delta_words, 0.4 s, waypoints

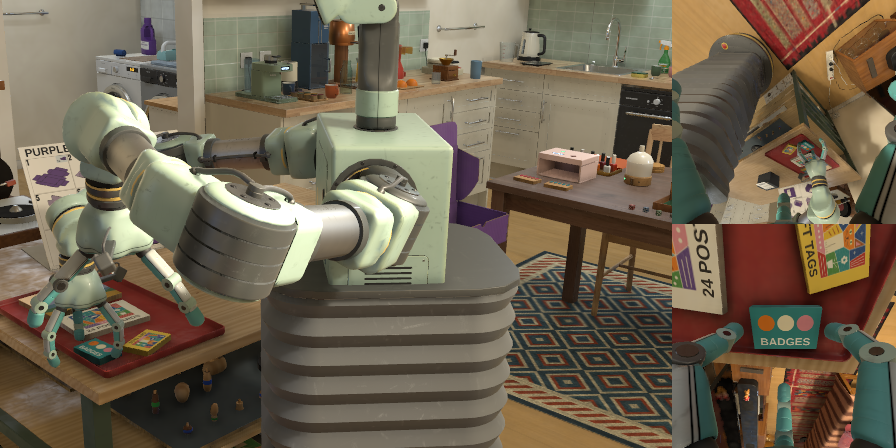R -435 667 1344, 0 100 0, 39 0 -92, 102, tips 0 -59 147, 51 29 147, -51 29 147. L -259 418 971, -2 98 21, -81 10 -57, 142, tips 0 109 127, 95 -55 129, -95 -55 129. Base. Camera 1587, 1 30 95, 100 -3 0

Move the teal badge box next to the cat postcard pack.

R down 12 tipaway 0 open 1t500500500i500500500m500500500 L right 0t500500500i501500499m500500500 B500500500
